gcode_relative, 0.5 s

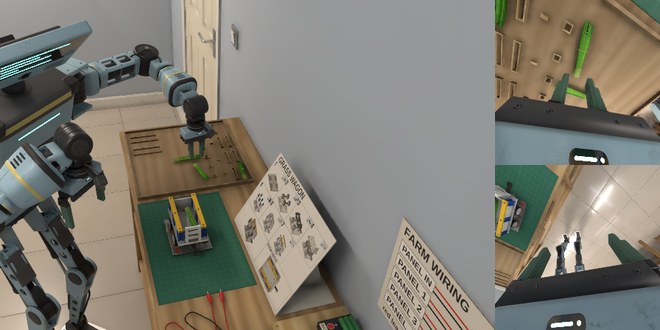R 458 -196 330, 0 0 -100, 0 -100 0, 110. L 401 469 74, 0 0 -100, -56 -83 0, 32. Base. Camera 1216 -944 1220, -32 74 -59, 91 42 5

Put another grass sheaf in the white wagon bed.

T2 G91 G1 X-0.9 Y-0.5 Z-34.9
